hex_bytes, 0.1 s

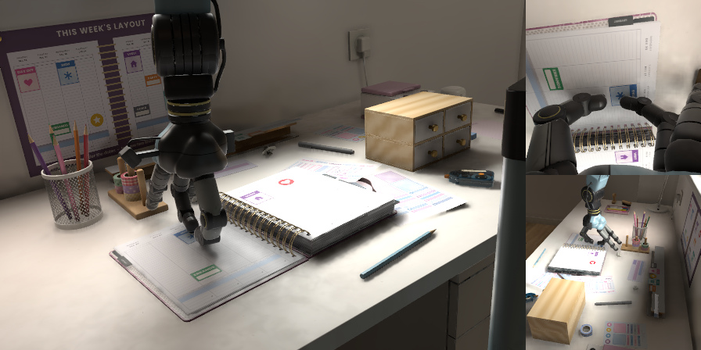R -131 348 688, -8 100 -3, -48 -1 88, 20, tips 0 -23 158, 30 126 156, 0 21 160, -30 123 158. Base. Camera 361, -3 36 93, 100 9 0

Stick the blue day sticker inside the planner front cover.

800800800800800800DE2800800800800800800800800800800800800800800800
